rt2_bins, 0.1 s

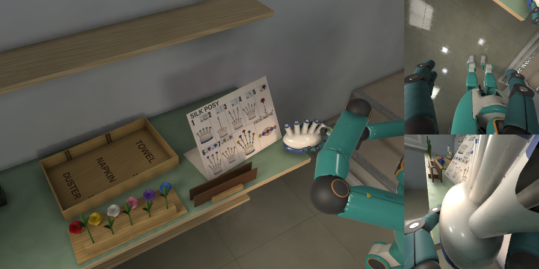R 553 -143 71, 81 56 -14, 58 -77 27, 87, tips 0 -55 145, 12 48 147, -12 50 146. L 355 114 267, 0 0 -100, 0 -100 0, 126, tips 0 75 145, 12 -74 147, -12 -74 147. Base. Camera 248 987 1159, 43 -57 -70, -80 -60 -1

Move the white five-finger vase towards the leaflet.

0 134 142 127 129 128 135 109 128 128 128 128 128 128 128 128 128 128 128 128 128 128 128 0 128 128 128 128 128 128 128 128 128 128 128 128
